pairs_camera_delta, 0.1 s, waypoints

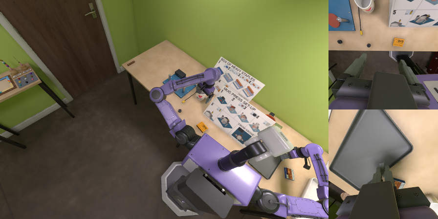R 866 345 1100, -20 47 86, 97 -2 24, 12. L 261 -90 1035, -4 50 86, 55 74 -40, 94. Base. Camera 1145, 5 -50 -86

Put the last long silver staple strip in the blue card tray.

R: position x=+10 y=+30 z=-17 rotation rx=+0.3 ry=+1.8 rz=+10.0 grip=-2 | L: position x=-1 y=+0 z=+1 rotation rx=-0.4 ry=+0.1 rz=+0.1 | base forward=+0 left=+0 turn_left=+0.1
